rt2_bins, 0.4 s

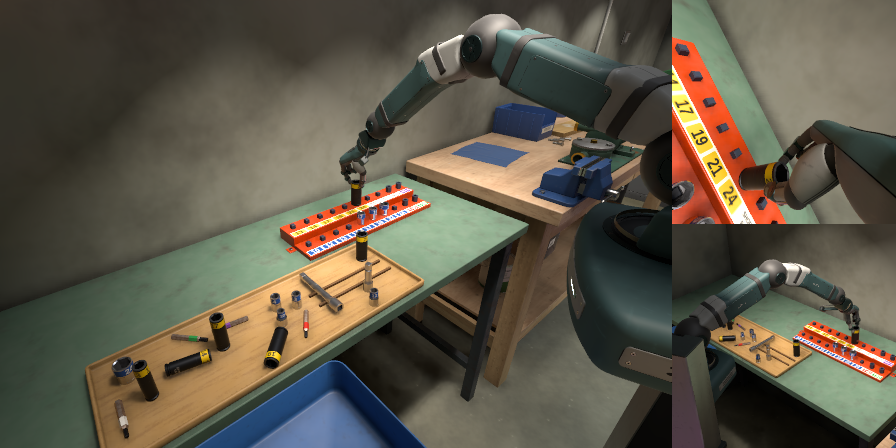R 707 -380 113, -5 -26 -96, 98 -19 0, 17, tips 16 25 124, 15 69 125, 7 45 62. Base. Camera 239 556 554, 44 -75 -49, -87 -49 -3

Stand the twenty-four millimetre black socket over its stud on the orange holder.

0 128 128 126 128 128 128 249 128 122 129 127 133 129 128 128 128 128 128 128
